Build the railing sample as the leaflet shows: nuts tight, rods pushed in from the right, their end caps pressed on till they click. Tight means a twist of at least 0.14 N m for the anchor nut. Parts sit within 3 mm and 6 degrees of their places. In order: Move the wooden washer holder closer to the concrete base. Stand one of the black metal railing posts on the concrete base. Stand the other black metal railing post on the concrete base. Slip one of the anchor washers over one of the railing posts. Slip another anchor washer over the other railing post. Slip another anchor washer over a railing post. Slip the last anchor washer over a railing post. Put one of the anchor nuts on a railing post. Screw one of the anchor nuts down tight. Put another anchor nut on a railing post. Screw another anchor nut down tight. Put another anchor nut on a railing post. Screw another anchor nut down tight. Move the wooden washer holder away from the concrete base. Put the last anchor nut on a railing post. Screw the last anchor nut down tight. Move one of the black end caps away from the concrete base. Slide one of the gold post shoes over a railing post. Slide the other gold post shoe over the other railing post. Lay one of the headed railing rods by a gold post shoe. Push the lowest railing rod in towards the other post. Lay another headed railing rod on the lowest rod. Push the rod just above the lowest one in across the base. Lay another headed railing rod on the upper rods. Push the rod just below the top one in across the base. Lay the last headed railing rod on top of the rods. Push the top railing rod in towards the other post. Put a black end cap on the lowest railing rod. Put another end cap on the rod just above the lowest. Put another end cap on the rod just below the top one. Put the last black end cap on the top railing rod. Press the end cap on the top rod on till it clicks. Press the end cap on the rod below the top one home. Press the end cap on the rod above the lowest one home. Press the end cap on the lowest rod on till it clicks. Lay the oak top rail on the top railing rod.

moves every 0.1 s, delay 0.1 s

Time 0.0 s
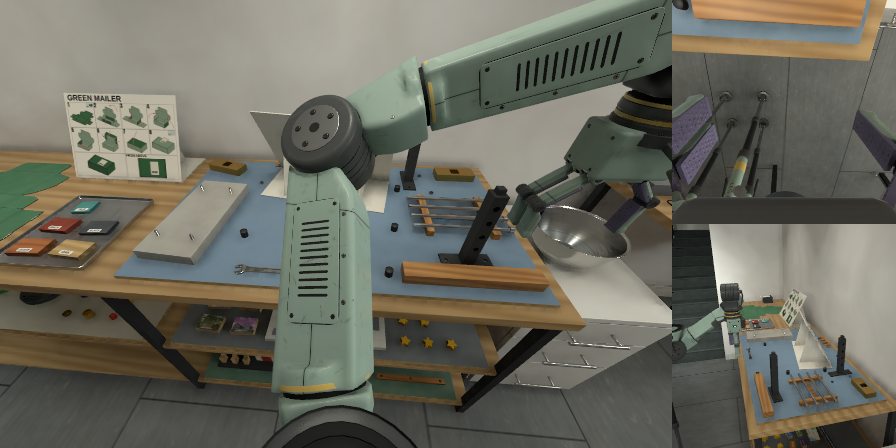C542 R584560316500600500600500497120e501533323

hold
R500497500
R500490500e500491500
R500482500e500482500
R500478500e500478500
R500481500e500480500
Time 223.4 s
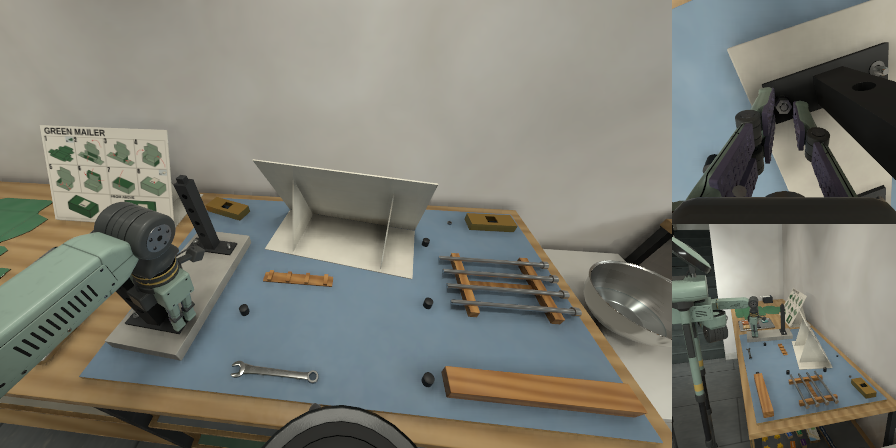C542 R421620317482598503408482535017e416563227

R499500500505470499500
R500500500
hold
R500500500500500500495
hold
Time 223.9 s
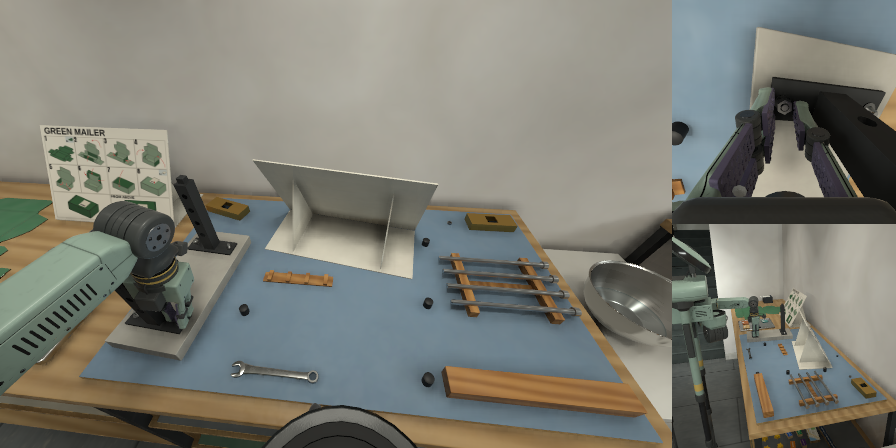C542 R421620317482598503402482500017e416562227

hold
hold
R500500500500504500497
R501500500497522501500
R502500500493541501496e500503500
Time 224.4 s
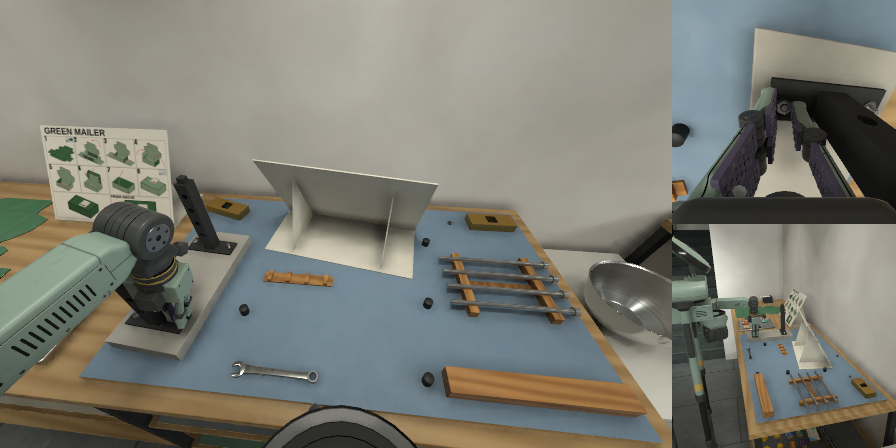C542 R421620317482598503402482502013e416563226

R502500500491549502509
R502500499490550502500
R501500499491550502500
R501500499491551501500
R500500499491550501500
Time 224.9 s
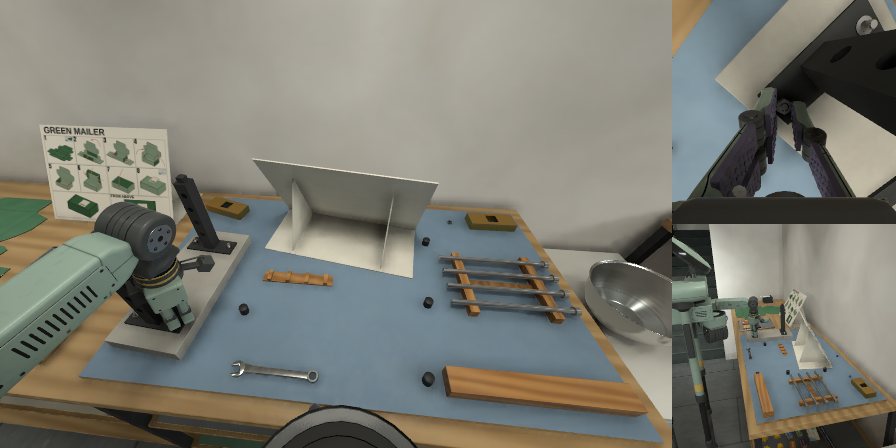C542 R422620317482598504448487584013e416563226

R500500499490551502500
R500500499491550502500e499505499
R499500499491551502500
R499500499491551502500
R499500499491551502500
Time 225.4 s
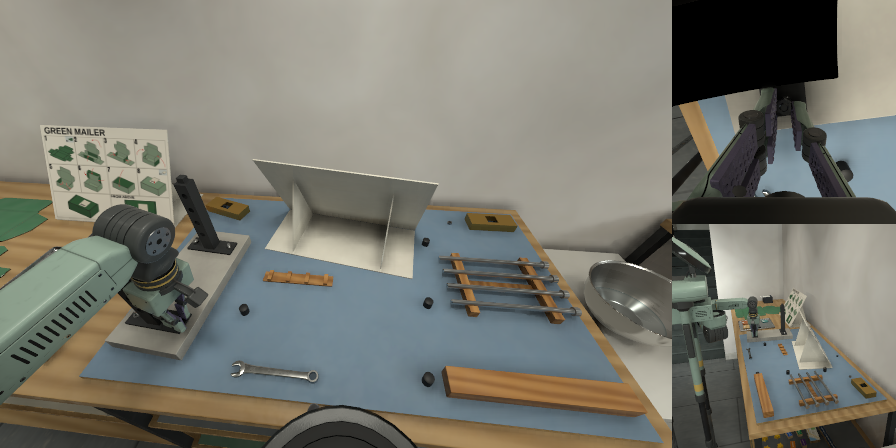C542 R422620316482598503541504591013e416565225

R499500500491550502500
R499500500490551502500
R498500500491551502500
R499500500492548501500
R499500501495529501500
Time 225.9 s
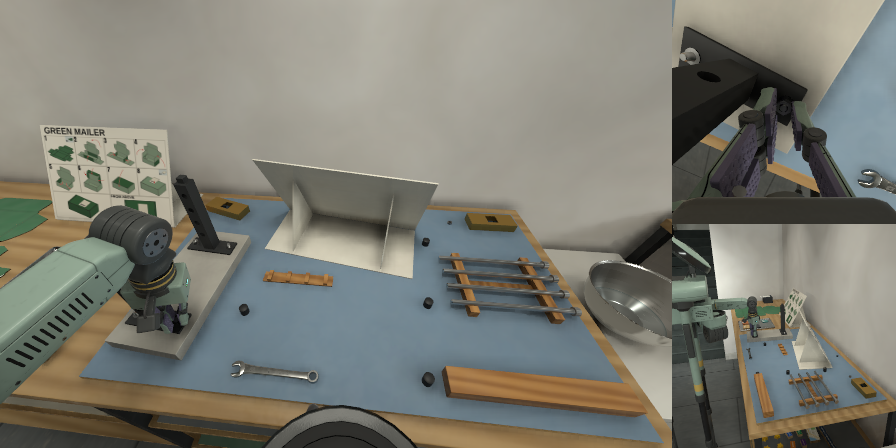C542 R421620315482598503597517517013e416564224

R500500501498506500510
R501500501503480499504
R502501501508459499500e499504499
R502501500509451499500
R501500501509449498500
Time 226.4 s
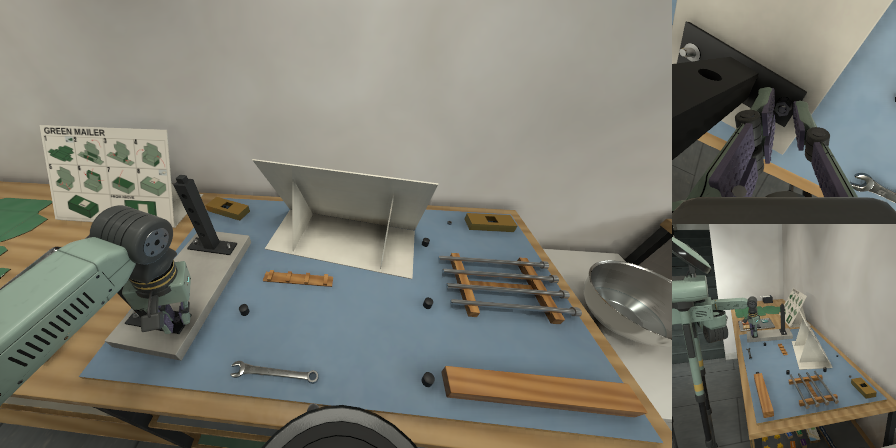C542 R422621316482598503590515541017e416565225

R501500501509449498500
R501500501509449499500
R501500502509448499500
R501500502510449498500
R500500502510449498500
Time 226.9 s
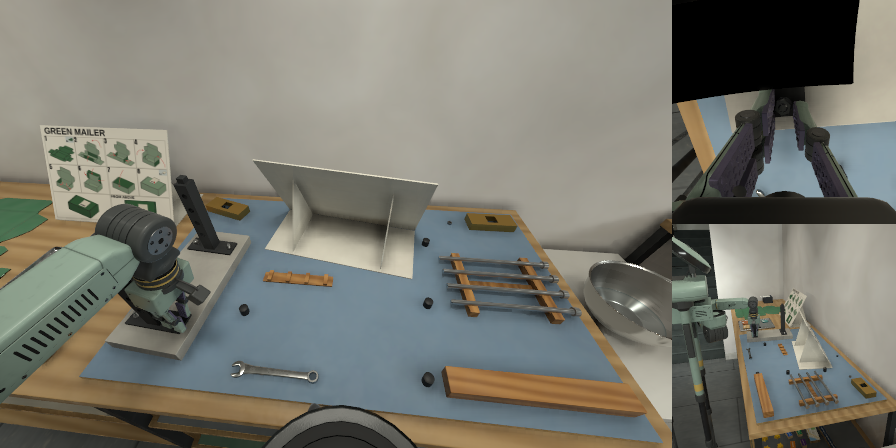C542 R422621316482598503526502597017e416564226

R499500502510449498500
R499500502509450498500e499503501
R499500501509449498500
R499500501509448499500
R499499501509450499500
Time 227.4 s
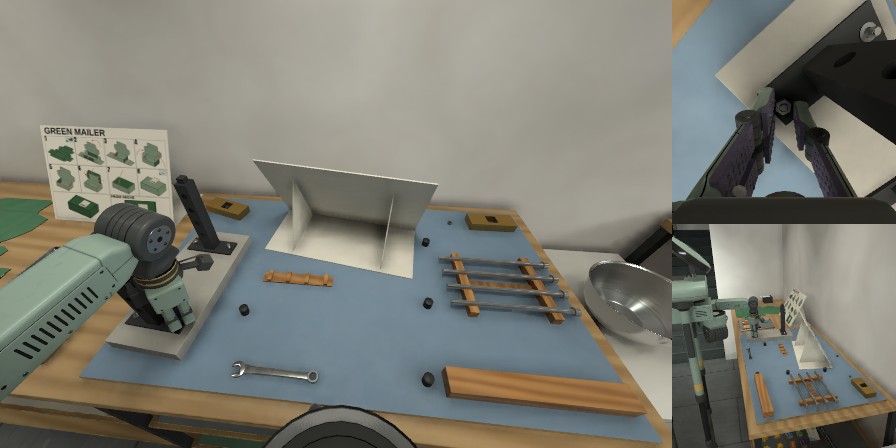C542 R422621317482598503428485568017e416564226

R498499501510449498500
R498500500509452498500
R499500500505471499500
R500500500502490500500
hold
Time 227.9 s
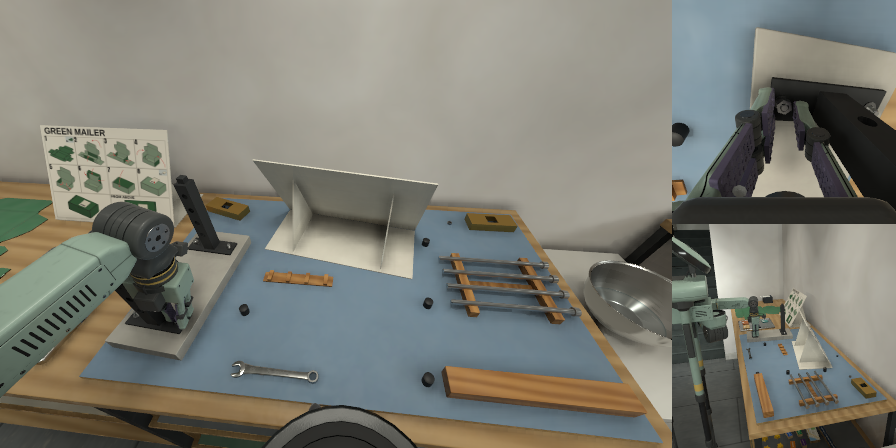C542 R421620317482598503402482500017e416563226

R500500500
R500500500500501500495
hold
hold
hold
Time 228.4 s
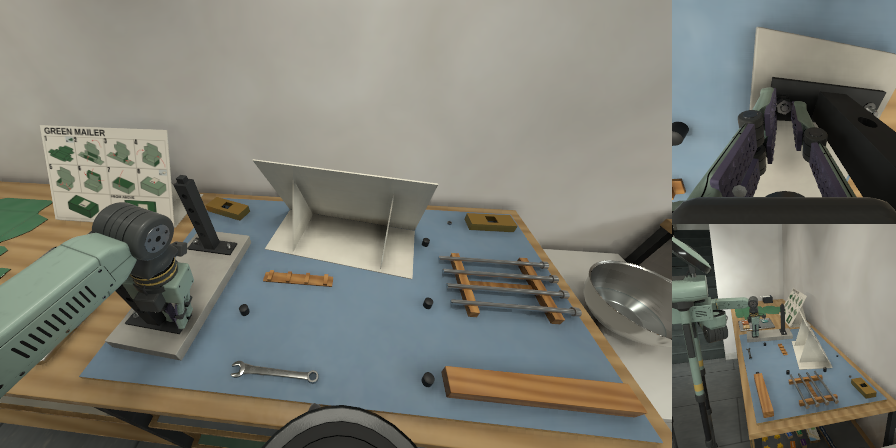C542 R421620317482598504402482500013e416563226

R500500500499503500497
R501500500496521501500
R502500500492541502496
R502500499491550502509
R501500499491550501500e500503500
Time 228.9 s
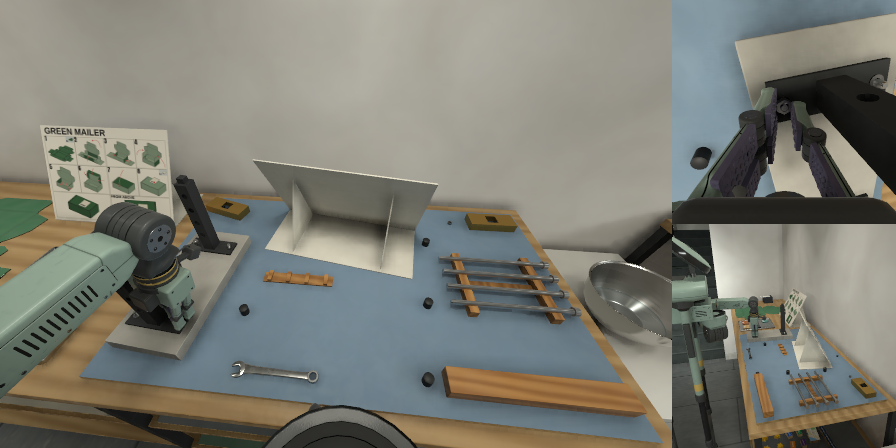C542 R421620317482598503410482540013e416563227

R501500499490551501500
R501500499490551502500
R501500499491551502500
R500500499491550502500
R500500499491550501500
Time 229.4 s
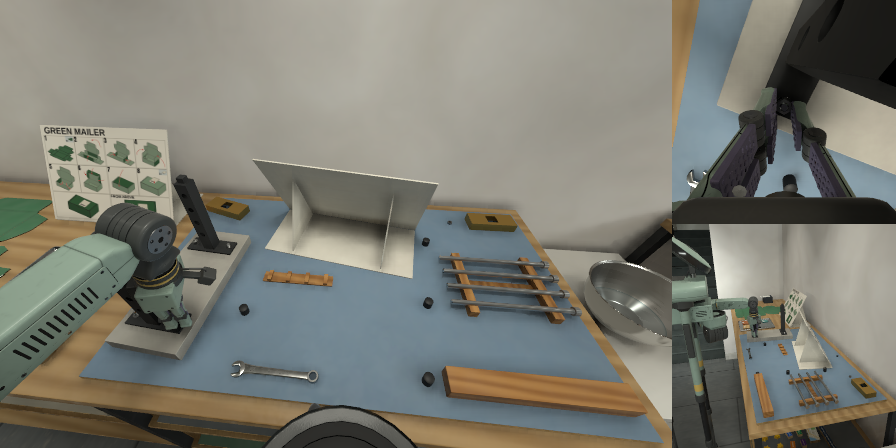C542 R422620316482598503483494598013e416563226

R499500499491551501500
R499500499491551502500
R499500499491552502500e500503500
R499500500491550502500
R499500500491550502500
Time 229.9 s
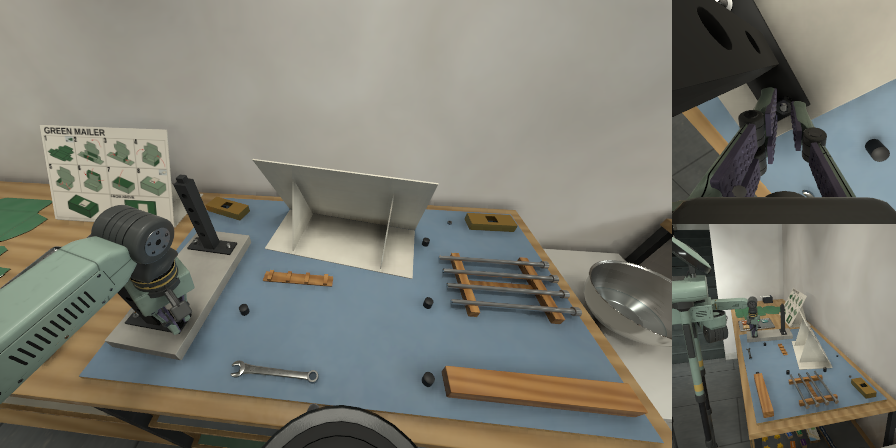C542 R422620315482598503571511569013e416564225

R499500500491552502500
R499500500491548501500
R499500500495529501500
R500500501499507500510
R501500501504480499504
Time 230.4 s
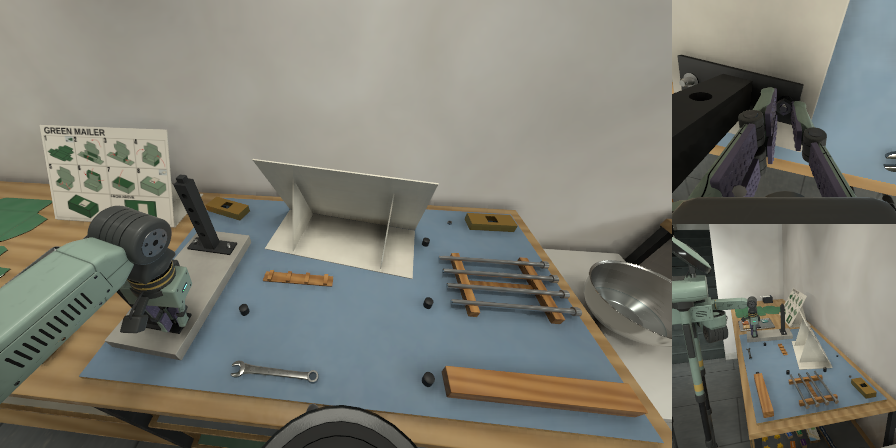C542 R421620315482598503598518502013e416564224

R502501501507459499500e499502502
R502501500508451499500
R502500501509449498500
R501500501510449498500
R501500501510449498500
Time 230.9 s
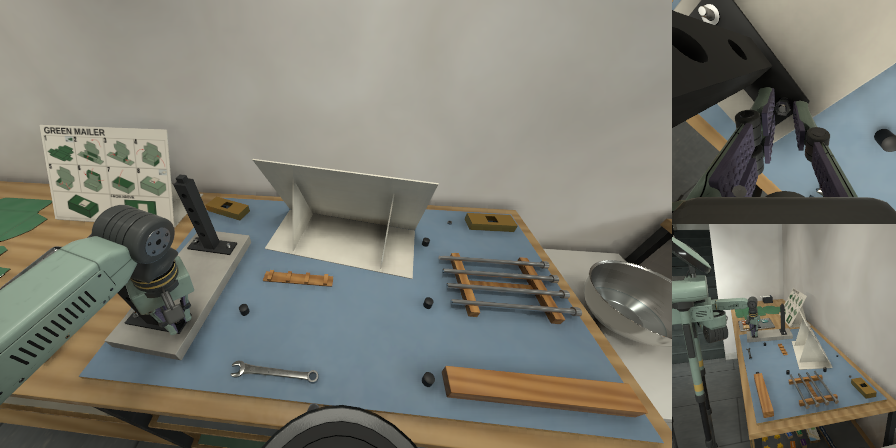C542 R422620316482598503568510573017e416564225

R501500502509449498500
R500500502509449498500
R500500502509449498500e499502502
R500500502509450499500
R499500502509448499500
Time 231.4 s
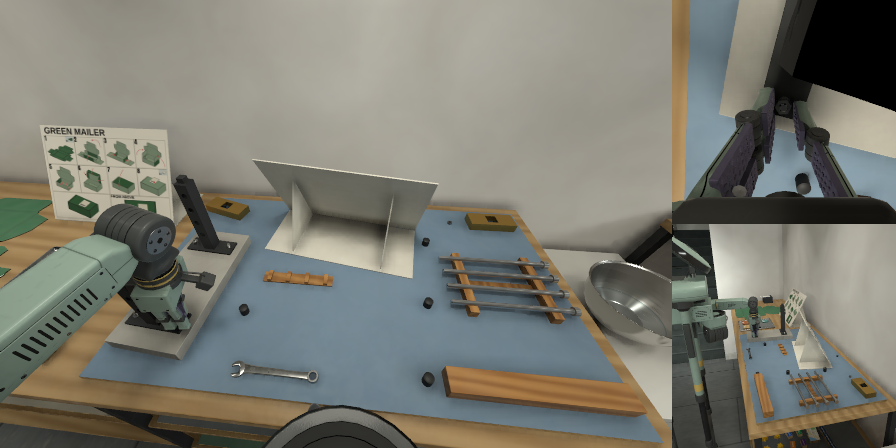C542 R422620317482598503489495599017e416564226

R499500501510449498500
R499500501510449498500
R498499501509449498500
R498499501509450499500
R499500500509452499500e500502500
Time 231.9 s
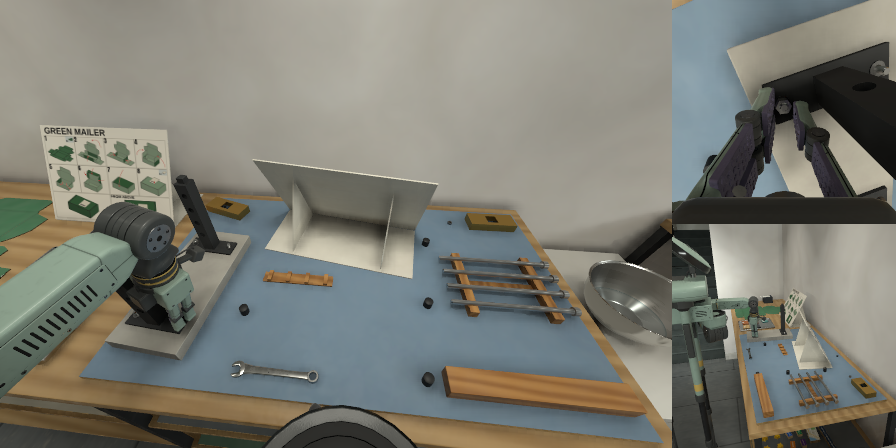C542 R421620317482598503408482536017e416563227

R499500500506470499500
R499500500502489499500
hold
R500500500500500500495
hold
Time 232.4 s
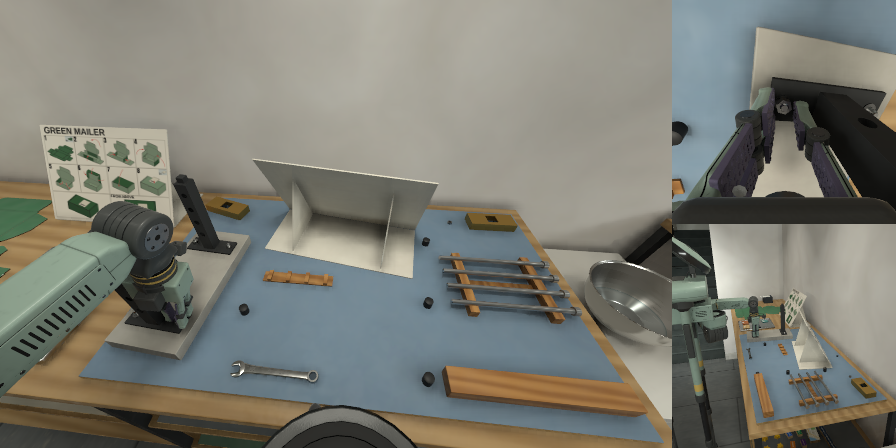C542 R421620317482598503402482499017e416563226

hold
R500500500
R500500500499504500500
R501500500496522501500
R502501500493541502500
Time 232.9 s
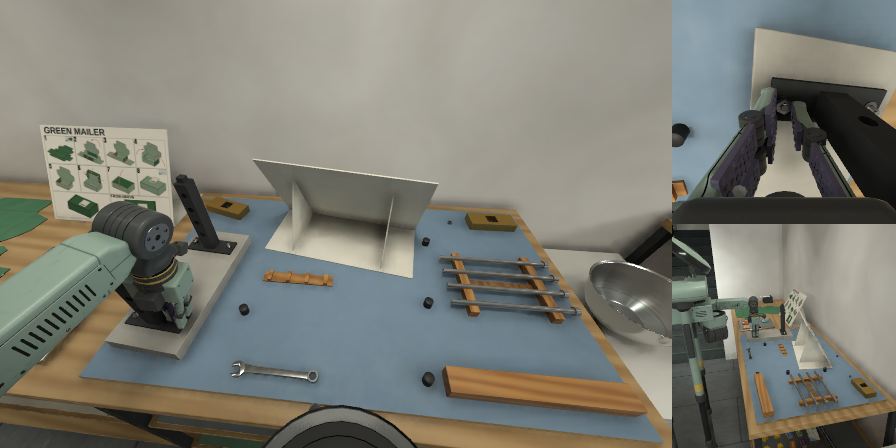C542 R421620317482598503402482506013e416563227

R502501499491550502500
R501501499490550501500
R501500499490550501500
R501500499491550502500
R500500499491551502500
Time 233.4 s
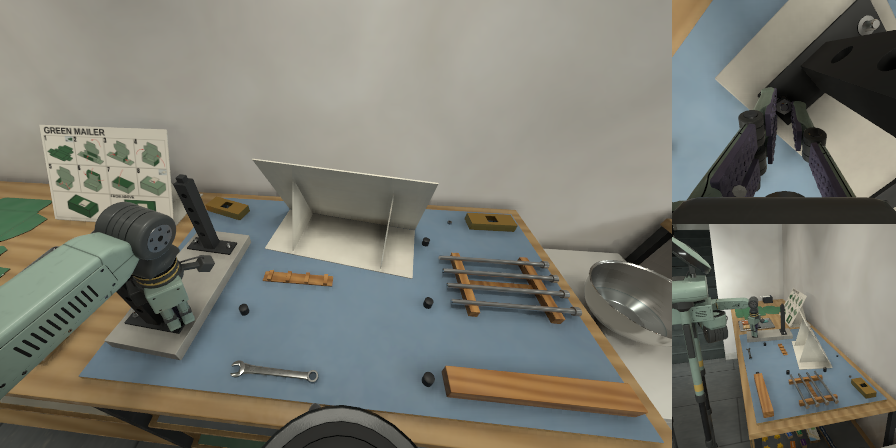C542 R422620317482598503447488584013e416563227

R500500499491551502500
R499500499491551501500
R499500499491551501500
R499500499491550502500e499505498
R499500499491551502500
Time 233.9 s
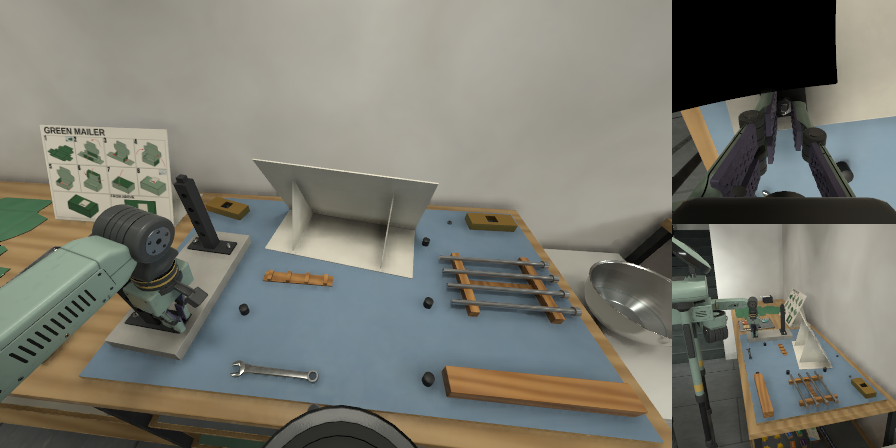C542 R422621316482598503540504591013e416564225

R499500500491551502500
R499500500491551502500
R499500500491552502500
R499500500491548501500
R499500500494529501500
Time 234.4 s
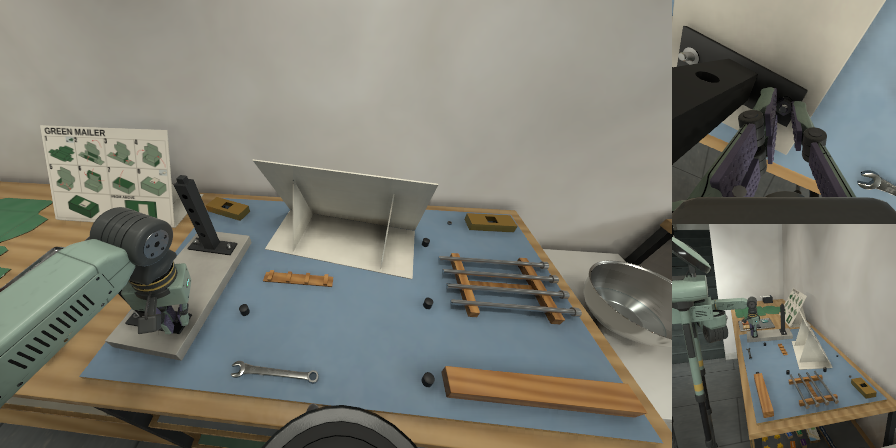C542 R421621315482598503597517518013e416565224

R500500501499507501504
R501500501504481500500
R502500501507460498500
R502500501509450498500e499503501
R501500501509449499500
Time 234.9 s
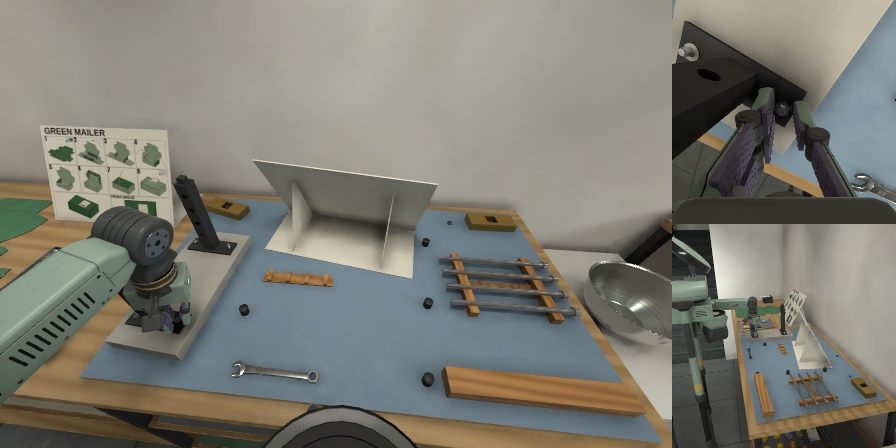C542 R421621316482598503590515541017e416564225

R501500501509450499500
R501500501510448498500
R501500501510450498500
R500500502509450498500
R500500502509449498500
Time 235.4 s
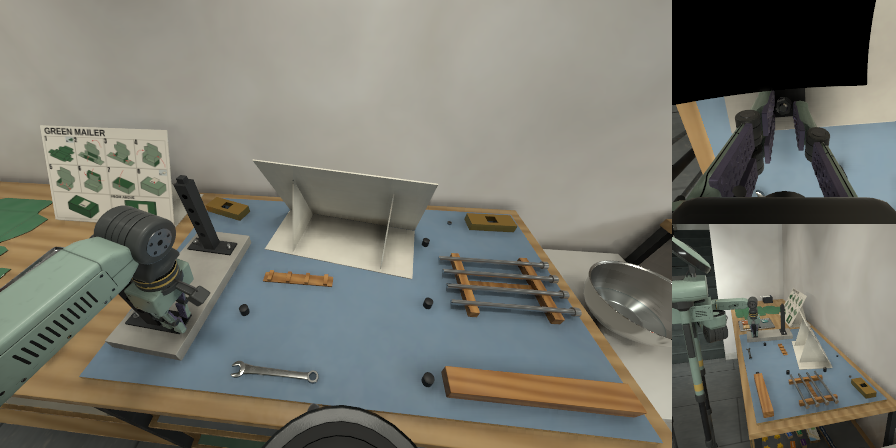C542 R422621316482598503517500599017e416565225

R500500502509449498500
R500500502509449498500
R499500502509450499500e499503501
R499500501510450499500
R499500501510449498500
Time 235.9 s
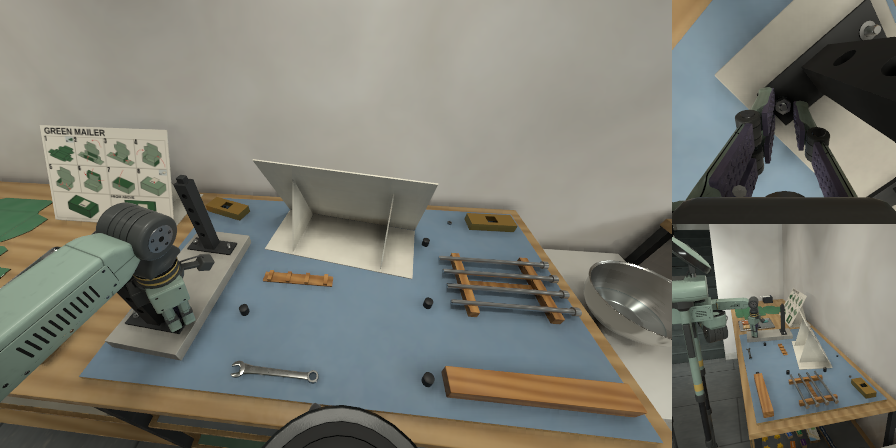C542 R422621317482598503429485569017e416564227

R498499500509448498500
R498500500508453499500
R499500500505471499500
hold
hold
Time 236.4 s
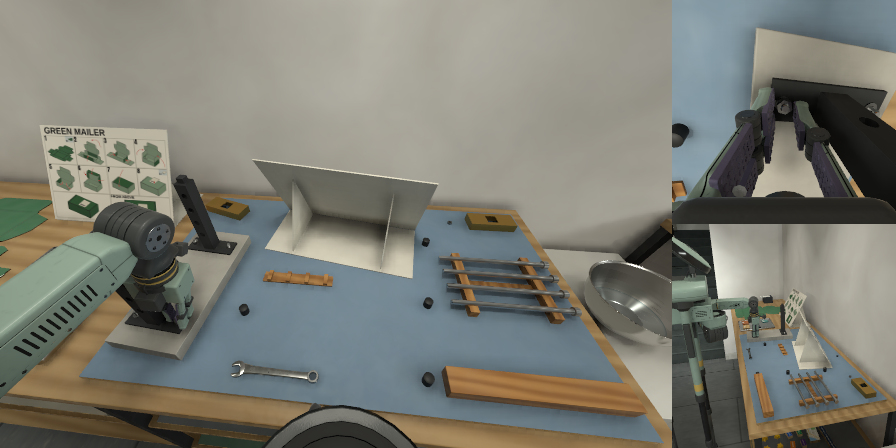C542 R421620317482598503402482499017e416564227

hold
R500500500500500501495
hold
hold
hold
R500500500498512500497
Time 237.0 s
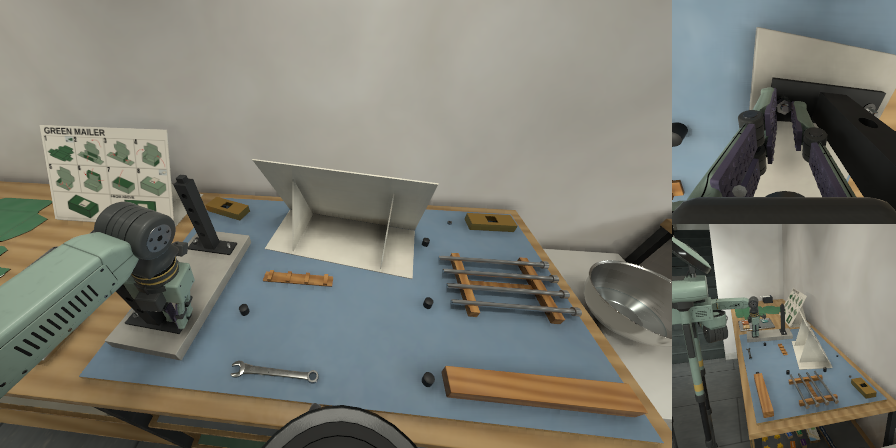C542 R421620317482598503402482499013e416563227

R501501500494532500500
R502501500492545501496
R502501499491550502509
R501501499491551502500
R501500499491550501500
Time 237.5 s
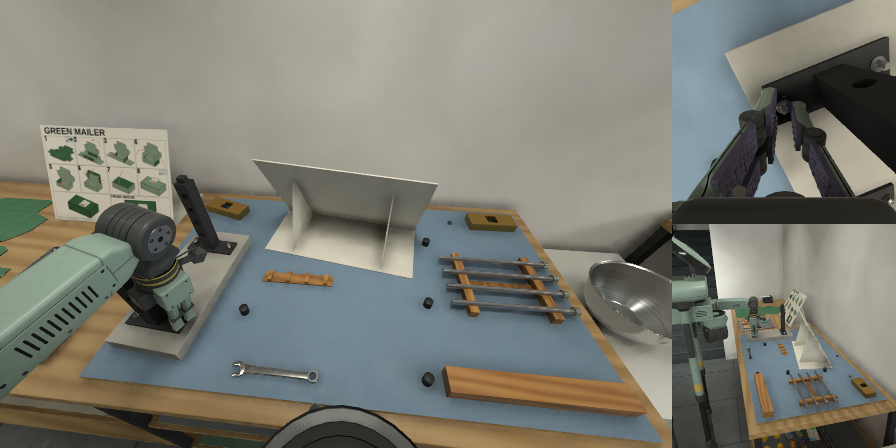C542 R422621317482598503420483558013e416563226

R501500499490551501500
R500500499491550502500e500503501
R500500499491552502500
R500500499491551502500
R499500499491551502500
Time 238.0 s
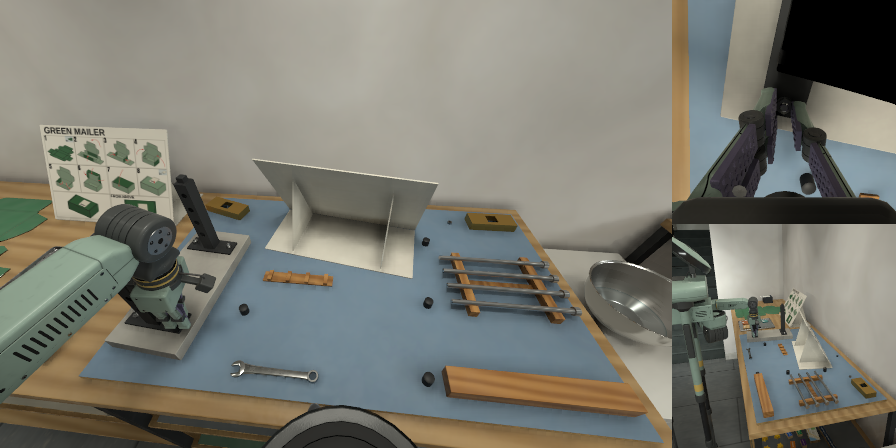C542 R422621316482598503503497600013e416564226

R499500499491550502500
R499500500491550502500
R499500500491551502500
R498500500490551501500e499503500
R498499500490551502500
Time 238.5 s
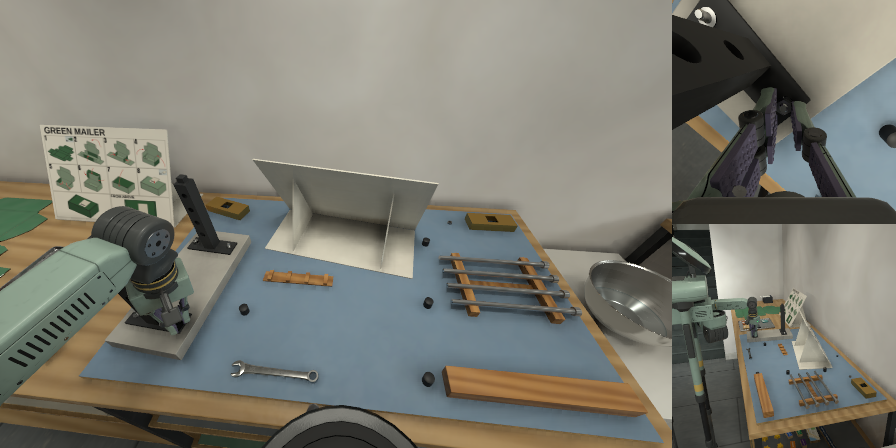C542 R422621315482598503583513554013e416564224

R499500501493540502500
R500500501497518501500
R501500501502493500510
R501500501506468499504
R502500501509453498500
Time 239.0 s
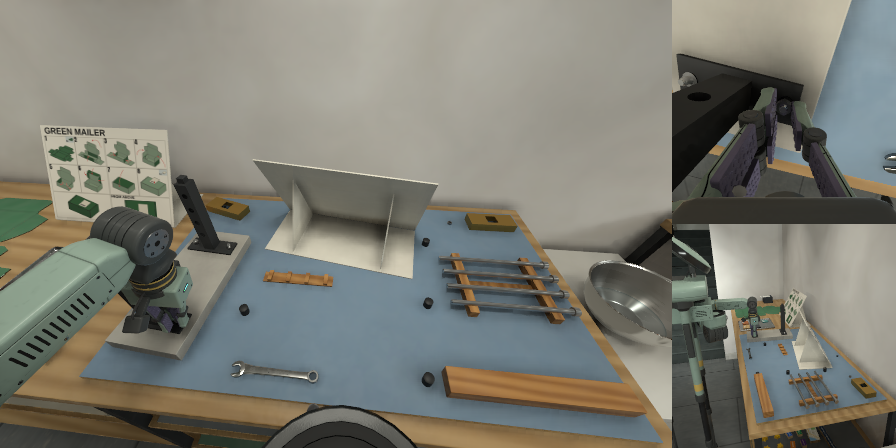C542 R421621315482598503598518507014e416565225

R502500501509449498500
R501500501509450498500
R501500501510449498500e500502501
R501500501509450499500
R501500502509450498500
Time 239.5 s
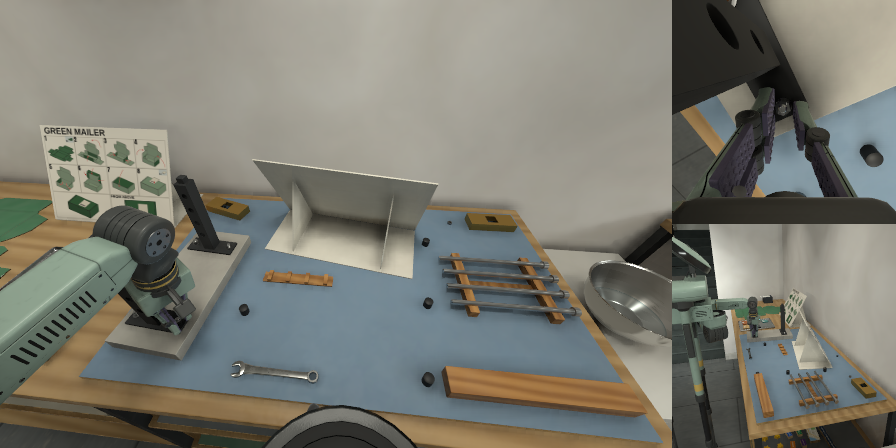C542 R422621316482598503560508580017e416564225

R500500502510449498500
R500500502509449498500
R500500502509449498500e499502503
R499500502509449499500
R498500501509450499500
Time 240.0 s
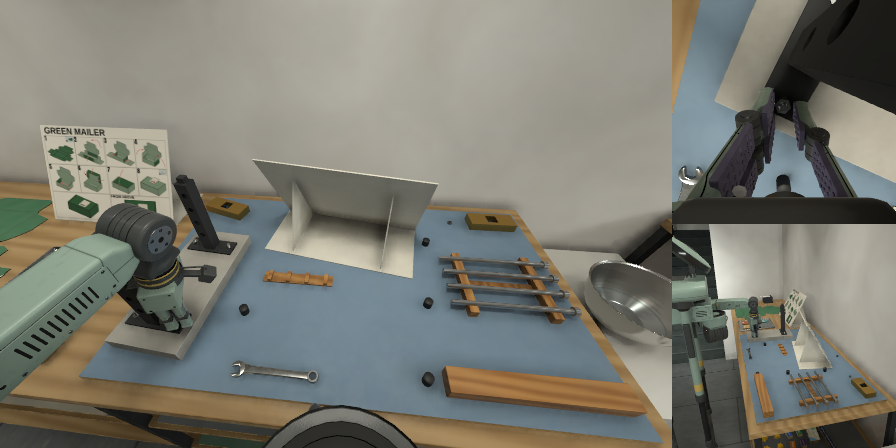C542 R422621317482598503460490591017e416564226

R498500501510449498500
R499500501510449498500
R498500500509448498500
R499500500507460499500
R500500500503482500500
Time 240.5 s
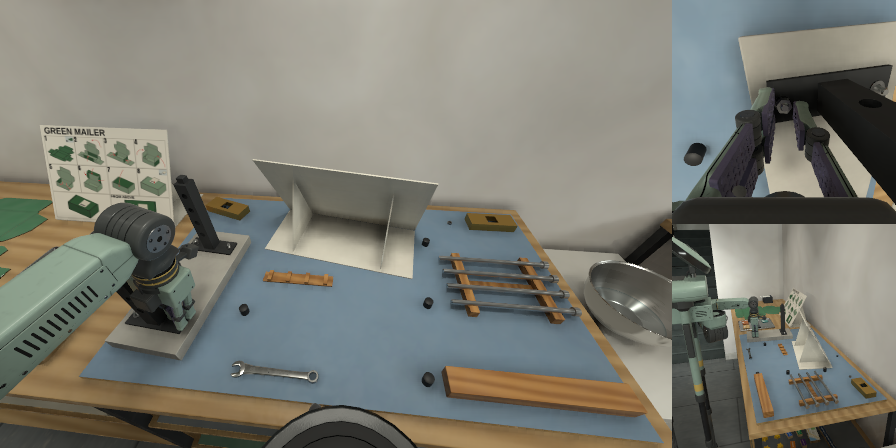C542 R421621318482598503403482516017e416564227

hold
hold
R500500500500500500495
hold
hold
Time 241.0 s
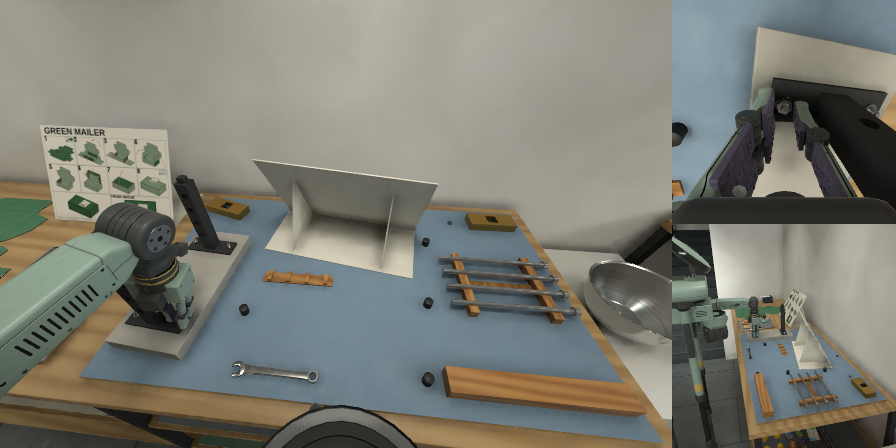C542 R421621318482598503402482499016e416563227

hold
R500500500498512500497
R501500500494533501500
R502500499492546502496e500503500
R502500499491550502509
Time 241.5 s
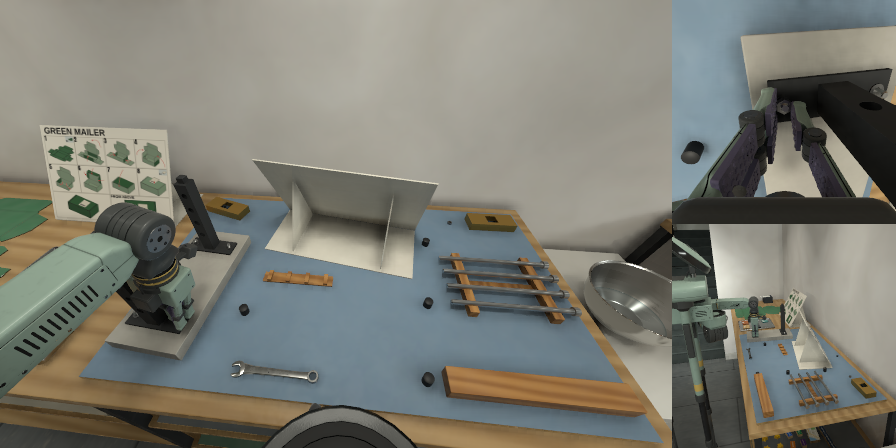C542 R421621317482598503407482532013e416563227

R501500499491550501500
R501500499490551501500
R500500499490551502500
R500500499491550502500
R500500499491551502500
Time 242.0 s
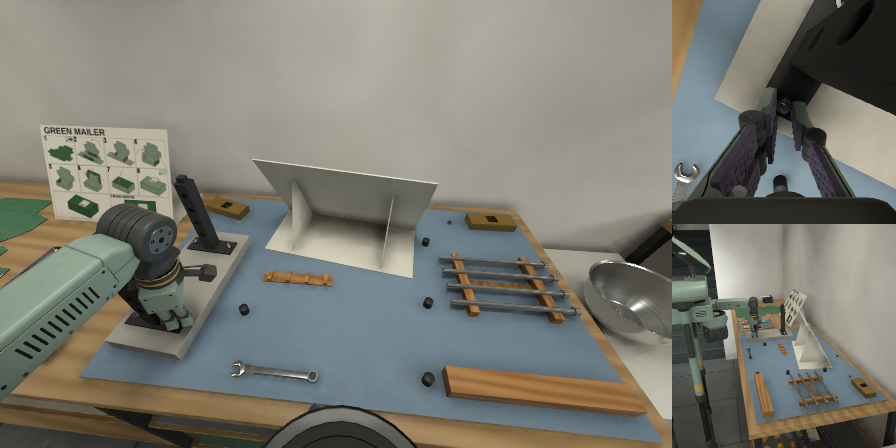C542 R422621317482598503474493596013e416564226

R499500499491551502500
R499500499491550501500e500503499
R499500499491552501500
R499500500491552502500
R499500500491551502500
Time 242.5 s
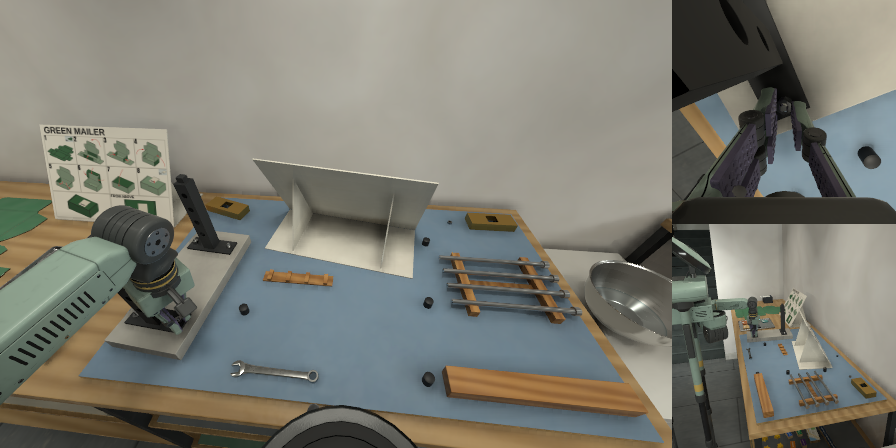C542 R422621316483598503565509576013e416564225

R499499500491551502500
R498499500491551502500
R499500500493538501500
R500500501497518501500
R501500501501494500510
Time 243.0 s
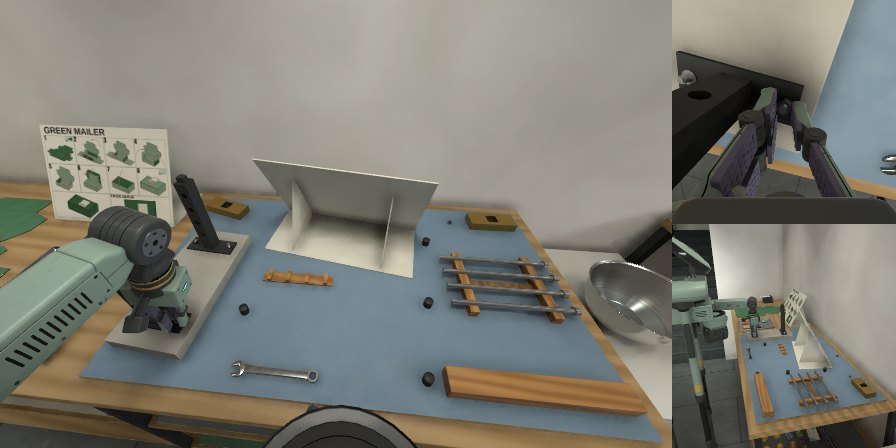C542 R421620315482598503598518502013e416564224

R501500501506469499504e499504501
R502500501509454499500
R502501501509449498500
R501501501509449498500
R501500501509449498500
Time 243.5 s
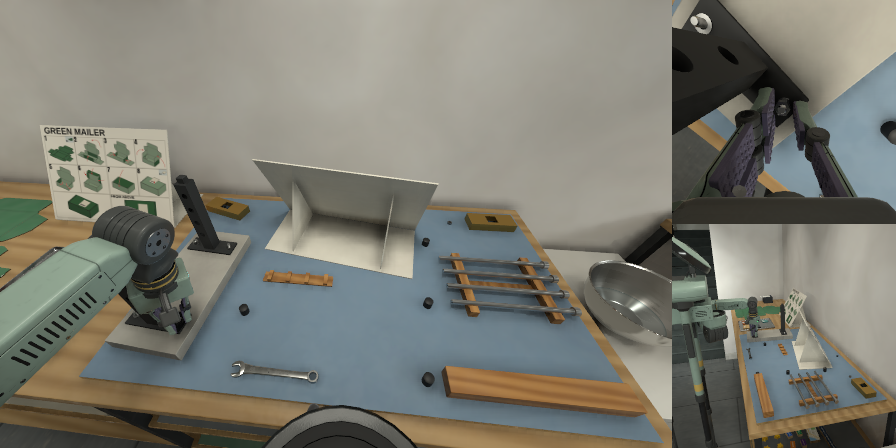C542 R422621316482598503574511566017e416565225

R501500501509450499500
R501500502510449499500
R500500502510449498500
R500500502509450498500
R499500502509449498500
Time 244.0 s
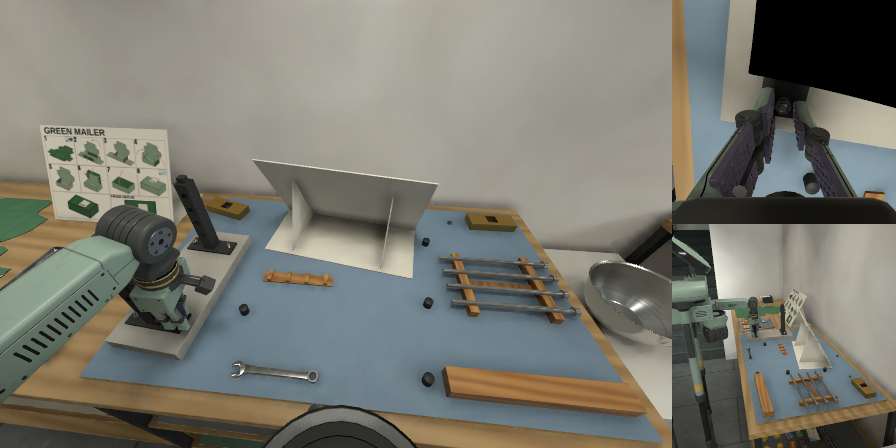C542 R422621317482598503488495599017e416564226

R499500502510449498500e500501501
R499500501510449498500
R499500501509448498500
R498499500509448499500e499502500
R498500500509449499500
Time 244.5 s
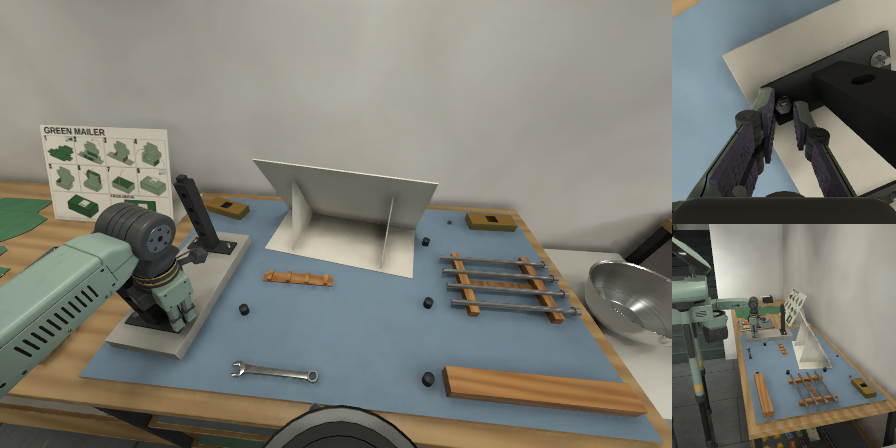C542 R421621317482598503412483544017e416563227

R499500500507462499500
R499500500504481499500
hold
R500500500
hold
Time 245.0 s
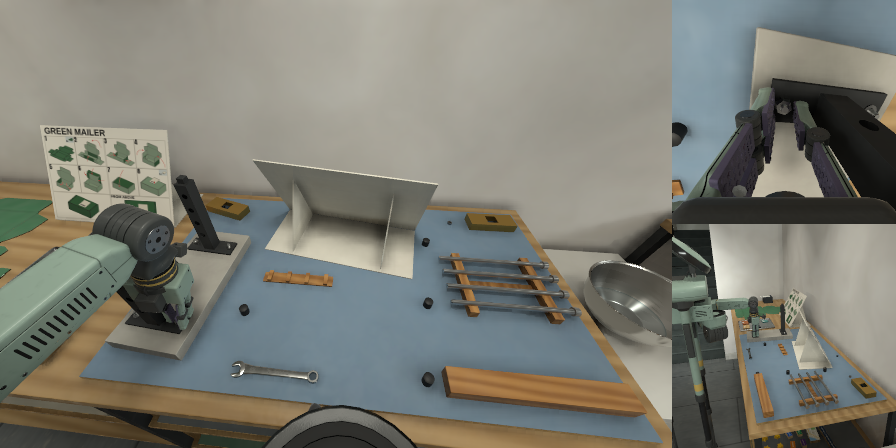C542 R421621317482598503402482499017e416565226

R500500501500501500495
hold
R500500500
hold
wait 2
R501500499498511501500
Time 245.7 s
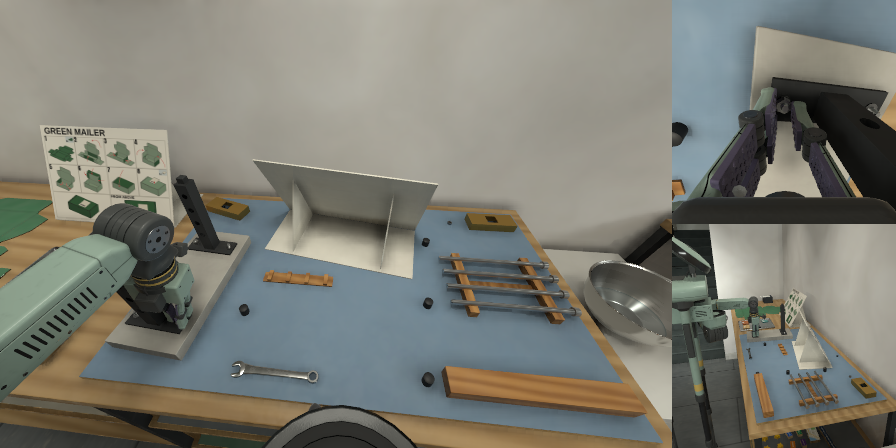C542 R421621318482598504402482500013e416565226

R501500499494532502500
R502500499491546502500
R501500499490549502500
R501500499490551501500
R501500499491551501500
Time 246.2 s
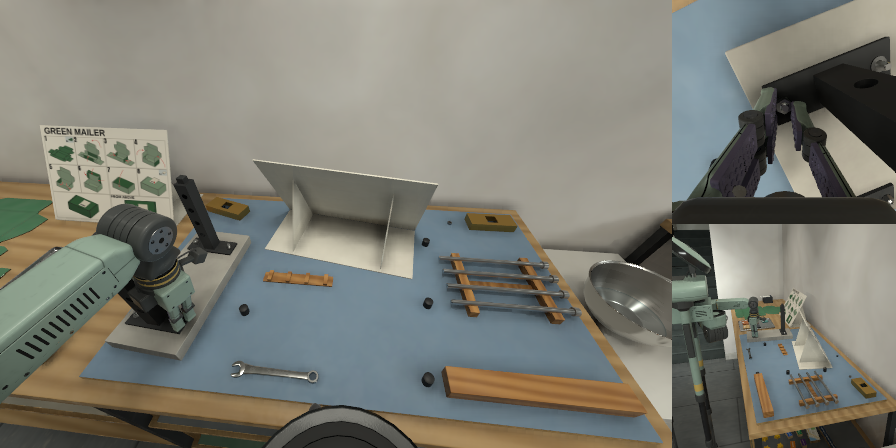C542 R422621317482598503420483557013e416564227

R500500499491551502500
R500500499491551502500
R500500499490551502500e499504499
R499500499491551502500
R499500499491551502500
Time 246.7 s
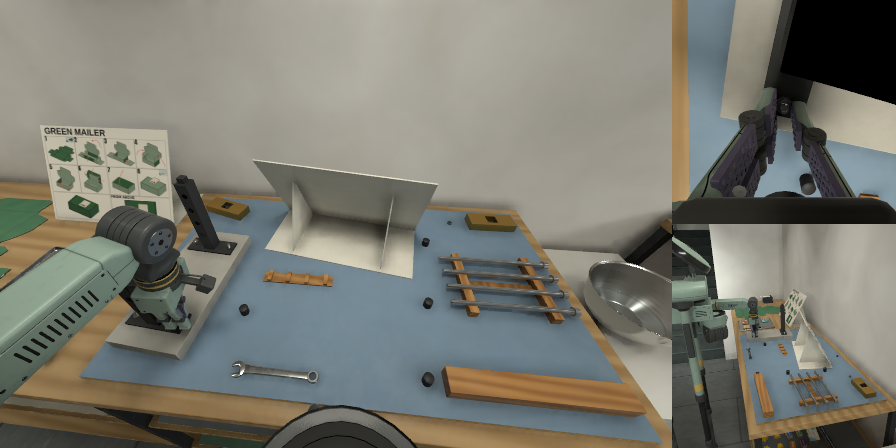C542 R422621316482598503502497600013e416565226

R499500499491551502500
R499499499490552502500
R499499500490552502500
R499499500491551501500
R499500500491550501500
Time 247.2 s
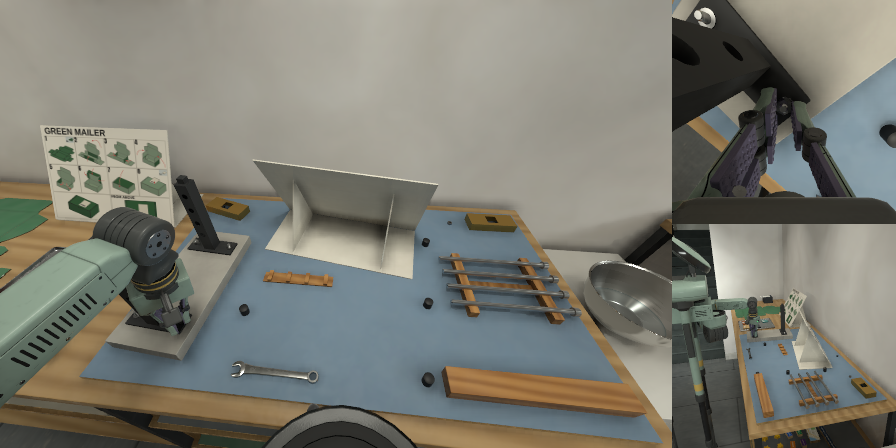C542 R422621315482598503583514553013e416565225

R499500500493539502500e500502500
R500500500496520501500
R500500500501493500504
R501500501506468499500
R502500501509454498500
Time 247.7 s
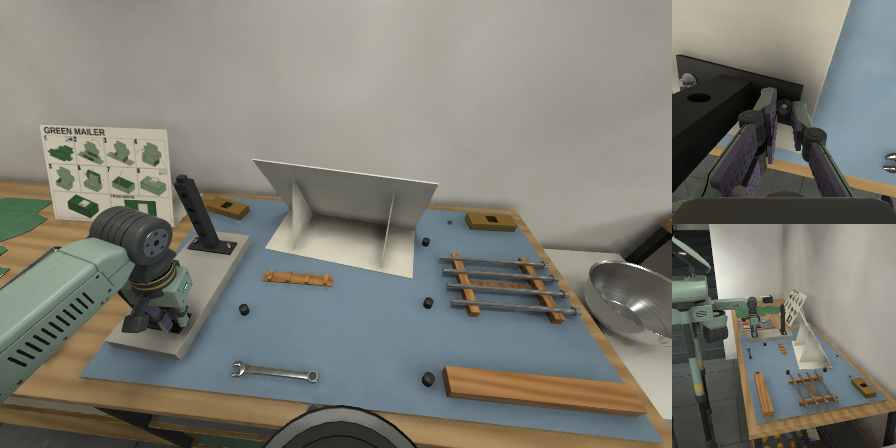C542 R421621315482598503598518507015e416565225

R502500501510449498500
R501500501509449499500
R501501501509448498500e499502502
R501501501509450498500
R501500502509449498500
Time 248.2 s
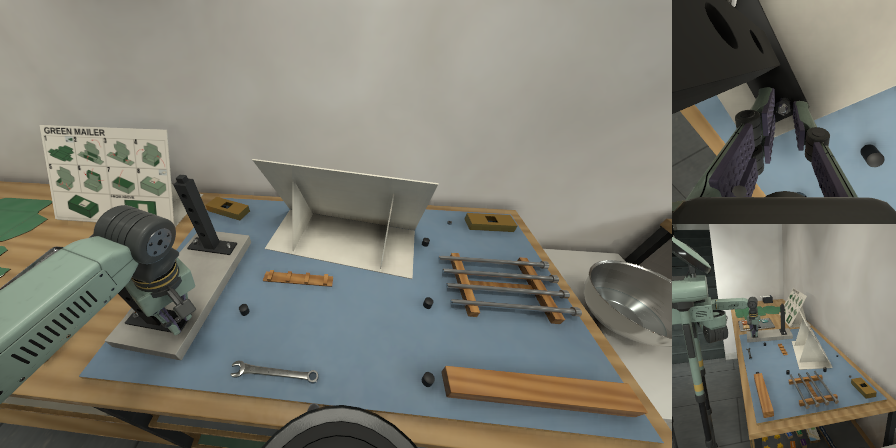C542 R422621316482598503552507585017e416564225

R500499502509449499500
R500500502510449499500
R499500502510449498500
R499500502510449498500e499504500
R499500501509448498500
